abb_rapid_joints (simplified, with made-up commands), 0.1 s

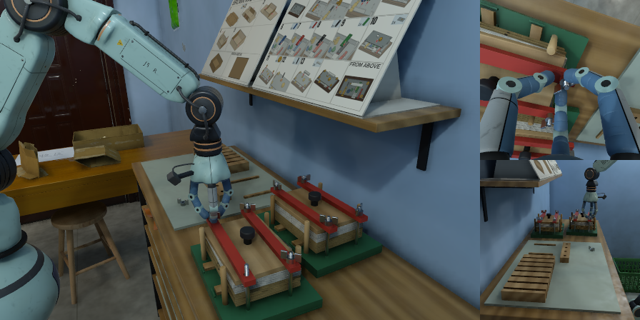R joints 40 21 104 7 49 -100, 356 -303 126, -1 0 -100, 56 83 0, 19, tips 0 -17 146, 16 5 146, -15 11 147. Torso joints 268. Base. Camera -61 -865 513, 63 69 -35, 73 -68 -4
MoveAbsJ [39.6,21.0,104.0,6.6,49.0,-99.9], v10, fine, tool0;
g_MoveTo 18.9;
Set_thumb [0.0,-17.1,146.4];
Set_index [15.7,5.4,146.3];
Set_middle [-15.4,10.6,146.9];
Set_torso [267.7];
Set_base [0.0,0.0,0.0];

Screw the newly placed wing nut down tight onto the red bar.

MoveAbsJ [39.5,20.6,104.6,6.7,48.9,-80.4], v30, fine, tool0;
Set_thumb [0.0,-16.7,146.8];
Set_index [14.7,10.4,147.3];
Set_middle [-14.4,8.5,146.8];
Set_base [0.0,-0.1,0.0];
